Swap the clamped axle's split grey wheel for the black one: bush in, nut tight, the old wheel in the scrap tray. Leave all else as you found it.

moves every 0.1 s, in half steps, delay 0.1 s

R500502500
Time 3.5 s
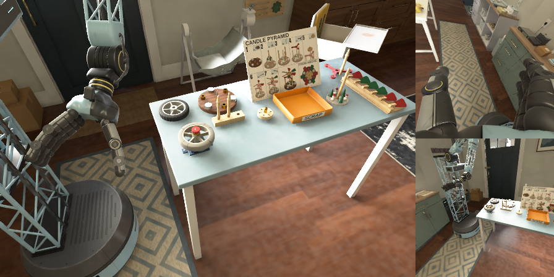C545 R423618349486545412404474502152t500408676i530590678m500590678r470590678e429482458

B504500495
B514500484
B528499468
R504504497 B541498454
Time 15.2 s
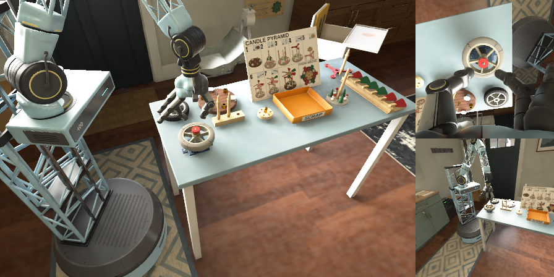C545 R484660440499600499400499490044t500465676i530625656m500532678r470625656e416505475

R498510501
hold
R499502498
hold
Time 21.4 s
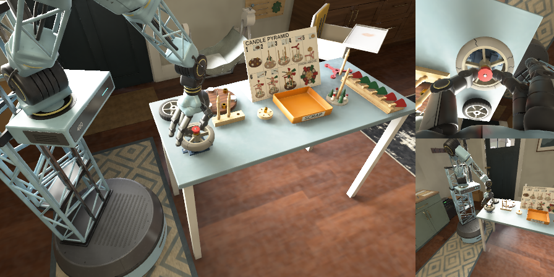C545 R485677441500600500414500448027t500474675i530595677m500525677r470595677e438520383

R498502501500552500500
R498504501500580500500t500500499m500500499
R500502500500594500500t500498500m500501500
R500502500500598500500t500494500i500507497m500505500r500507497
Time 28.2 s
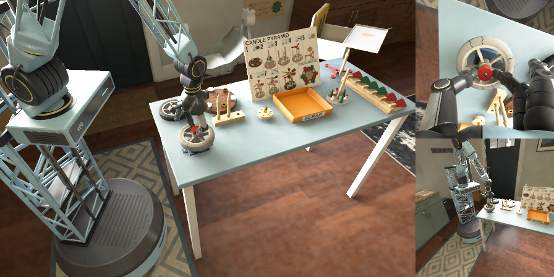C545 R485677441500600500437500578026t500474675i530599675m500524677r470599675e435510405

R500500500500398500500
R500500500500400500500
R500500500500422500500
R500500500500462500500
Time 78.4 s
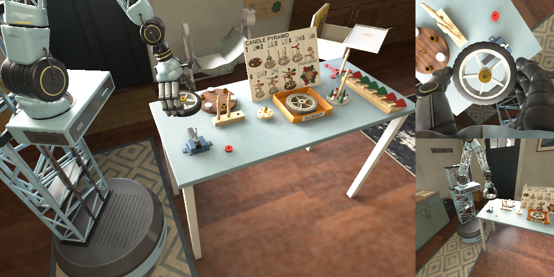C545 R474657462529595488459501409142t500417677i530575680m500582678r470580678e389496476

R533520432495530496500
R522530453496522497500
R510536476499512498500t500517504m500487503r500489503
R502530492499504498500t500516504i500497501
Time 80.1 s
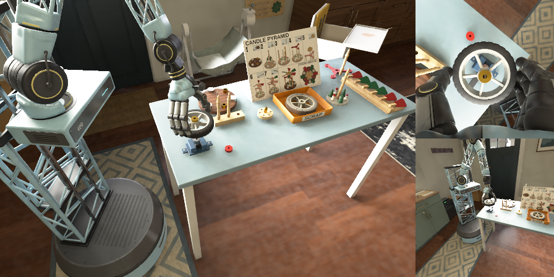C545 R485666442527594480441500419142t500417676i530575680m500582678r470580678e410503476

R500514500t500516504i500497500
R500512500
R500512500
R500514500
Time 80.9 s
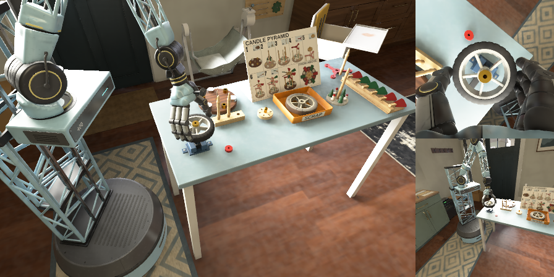C545 R485672441527594480441500419142t500417677i530575680m500582678r470580678e416505476

R497514499
R499512498
R500508500
hold
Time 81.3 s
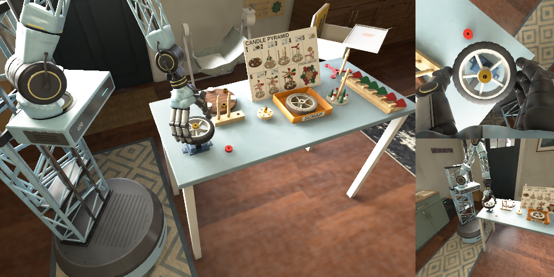C545 R485675441527594480441500419142t500417677i530575680m500582678r470580678e418507475

hold
hold
R500510500
R500522500
R500526500
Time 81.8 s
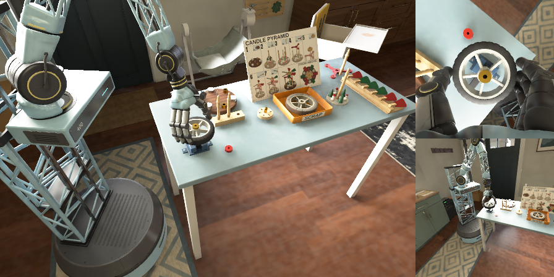C545 R485676441527594480441500419142t500417677i530575680m500582678r470580678e419507475

R500524500
R500520500
R500516500
R500514500
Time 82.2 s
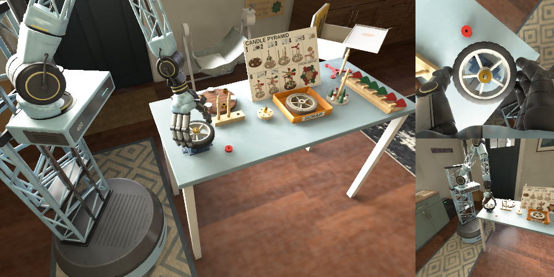C545 R485681441527594480441500420142t500417677i530575680m500582678r470580678e425510475

R500512500
R500510500
hold
R498502501
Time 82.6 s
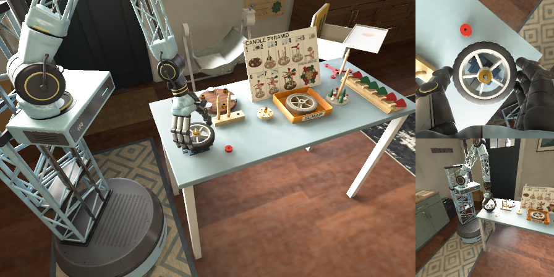C545 R485683441527594480441500420142t500417677i530575679m500582678r470580678e427511474

hold
hold
R500504500t500514503i500499501m500488503r500494501
Rt500508503i500513498m500493503r500507499
Rt500500502i500522495m500501502r500521494
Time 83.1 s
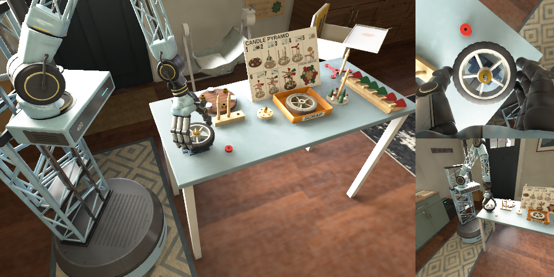C545 R485683441527594480441500419142t500417677i530576680m500582678r470580678e427511474

Rt500495501i500537485m500502502r500532488
Rt500491498i500531484m500504500r500531485
Rt500492498i500521487m500505499r500521487
Ri500512491r500513490
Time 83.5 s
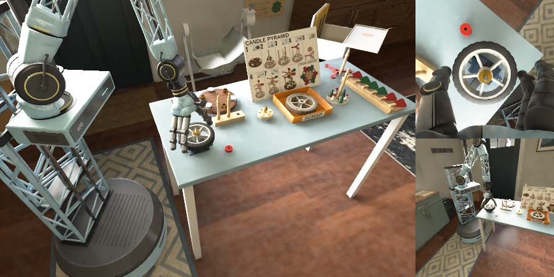C545 R485683441527594480441500419150t500412677i530609668m500586679r470610668e427511474

Ri500507495r500509493
Ri500505496
R499496498499490503500i500504497
R499486498495474507500i500503498
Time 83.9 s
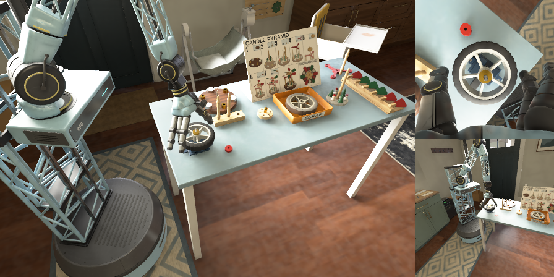C545 R485683441527594480441500419152t500407676i530622659m500590678r470625657e427511474

R501476497491456512500
R503466501488440516500
R509460500487430518500t500504500m500496500
R516458496486428519500t500507500m500493500
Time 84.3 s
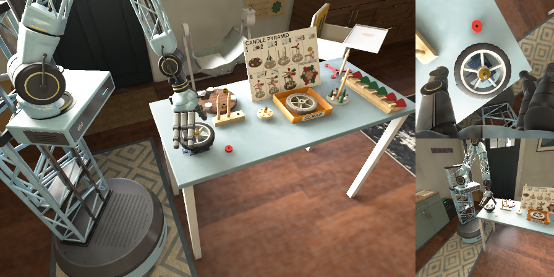C545 R486677441524595483475489404152t500407676i530625657m500590678r470625657e423507470

R526462493487428518500t500510500m500490500
R533466493489428517500t500511500m500490500
R539468492489428517500t500510500m500490500e502480426
R542470493491426516500t500508500m500490500e507486425
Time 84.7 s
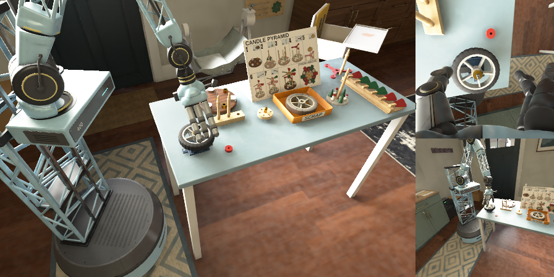C545 R491668440520597486531480407135t500419676i530624657m500578678r470625657e420502460

R544474492491428516500t500507500m500489500e511492432
R544478492493432516500t500506500m500489500e514496438
R545484491494432515500t500507500m500489500e520502441
R548492492496430514500t500507500m500489500
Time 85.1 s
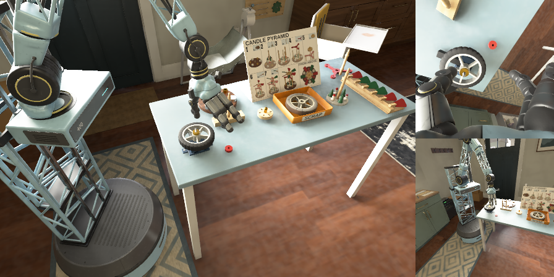C545 R500663439516598488576480438114t500427677i530624657m500565678r470625657e423500446

R550502491496428514500t500508500m500489500
R548512492496426514500t500508500m500489500
R544524492498426513500t500509500m500489500
R537536493497426511500t500509499m500488500
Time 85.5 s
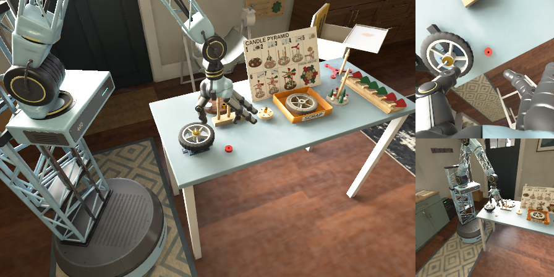C545 R511663437511599492599488488093t500435677i530624657m500552678r470625657e431504435

R528544493499424510500t500509499m500488500
R521546497499424510500t500509500m500488500
R516546496500426509500t500509500m500494500
R508544498502426508500t500510500m500495500
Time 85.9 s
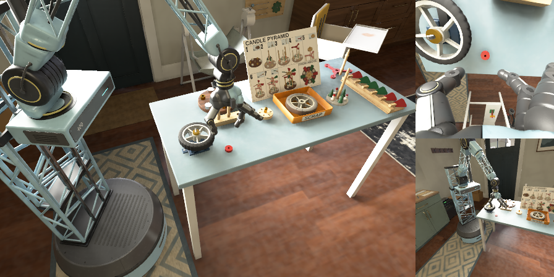C545 R516672436506600495590497543069t500445676i530624657m500538678r470625657e441511425

R506542499502424508500t500511500m500496500
R504540498502424508500t500512500
R504542500503430505500t500512500
R502544499503440505500t500502500m500495499
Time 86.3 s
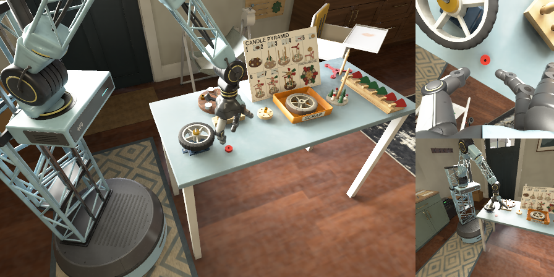C545 R518681436502600498553500585053t500457676i530624657m500534678r470625657e449519413

R502546499502456504500t500509498i500498502m500484496r500497502
R503544501503478501500t500502500i500500499m500500499r500499500
R500534500t500502500m500502501r500501499
R497518499500500500500t500502501i500502498m500508502
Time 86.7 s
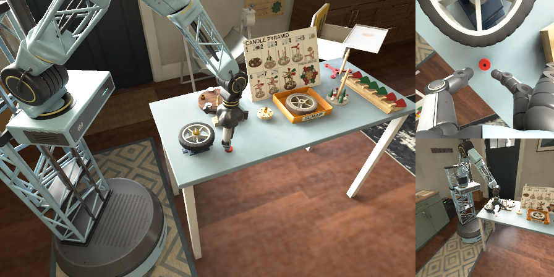C545 R518690436500600500528500596039t500463675i530623659m500526677r470623658e455527407

Rt500502500i500503497m500504501
Ri500503497
Ri500505496
R500504500i500503497
R500514500
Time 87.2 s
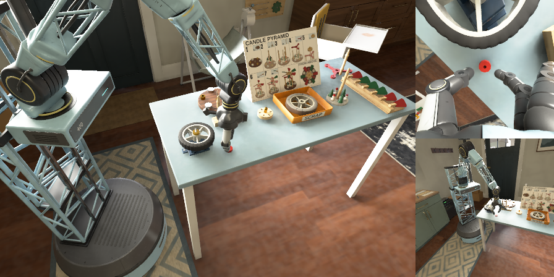C545 R518691436500600500528500596044t500465676i530620661m500532678r470625657e456528407

R500526500500502500500i500504496
R500534500
R500536500i500505496
R500530500i500505496
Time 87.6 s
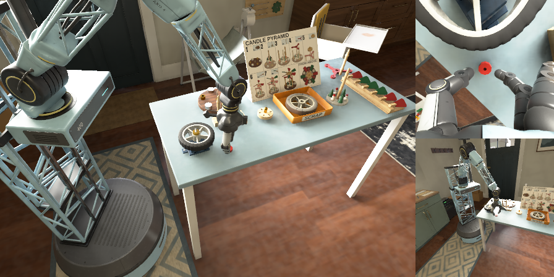C545 R518695436500600500529500596044t500465676i530620661m500532678r470625657e459531408

R500520500t500503500i500503497m500497500
R498510501t500506500m500494500
Rt500509500i500501499m500491500
Rt500505500m500495500
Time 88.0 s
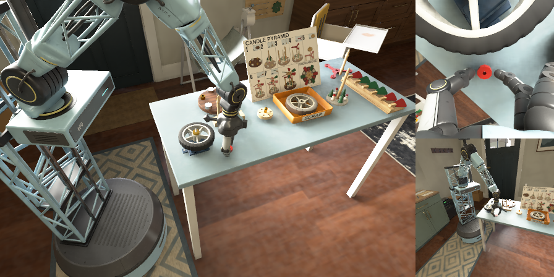C545 R518699436500600500529500596040t500467676i530622659m500530678r470625657e461534409

R499504498500502500500t500505500m500495500
Rt500502499m500496499r500499501
R500502500500500500500t500509497i500499500m500485495r500495504
R500500500t500515495i500496503m500474490r500493506
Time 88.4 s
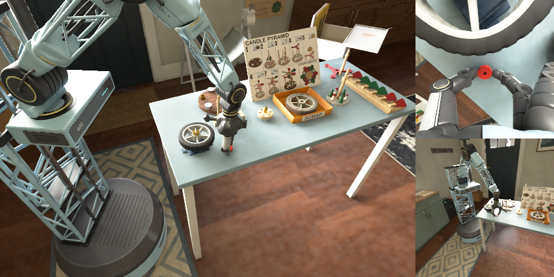C545 R518699436500600500530500595031t500472676i530622659m500526678r470625657e461534409

R500490500t500518493i500493506m500471488r500493506
R500472500t500519493i500494505r500492506
R500460500i500495503r500492506
R499458498i500495503r500492506
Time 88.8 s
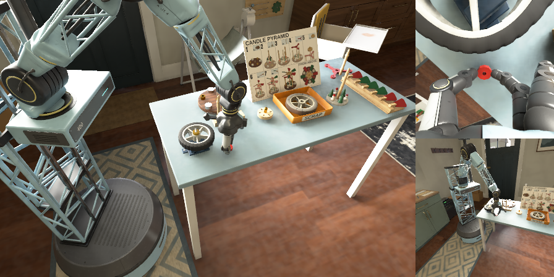C545 R518697436500600500529500596027t500473675i530614666m500523677r470617663e460532408

R500468500i500497502r500492505
R500484500r500492505
Rr500493504e497498490
Ri500503498r500492504
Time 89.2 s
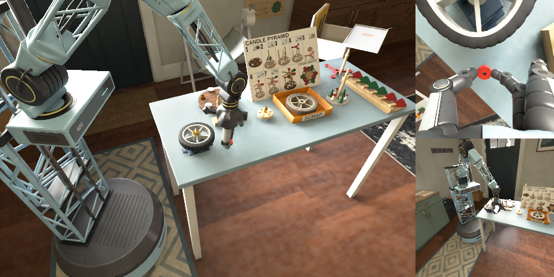C545 R518689436500600500529500596027t500473675i530605672m500523677r470607670e456527407

hold
R501496502500492500500r500494503
R498484501500476500500r500494502
R493470499500456500500
